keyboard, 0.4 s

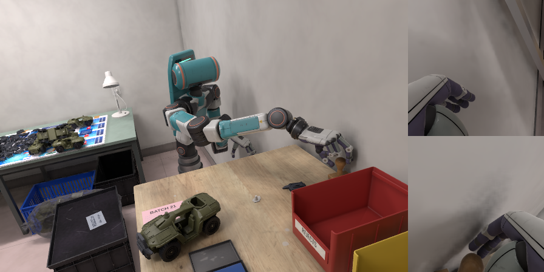R 359 459 729, 38 86 -34, 64 -51 -58, 41, tips 15 20 122, 24 76 123, 6 75 123, -8 31 77, -18 32 68. L 123 744 1324, 0 100 0, -87 0 49, 93, tips 15 10 122, 21 -103 119, 4 -105 123, -13 -106 119, -28 -102 98. Camera 1403, -5 41 91, 99 12 0

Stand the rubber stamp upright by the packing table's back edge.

R> d6 w2 x1 index 0 -1 0 little 1 0 2 L> d3 w1
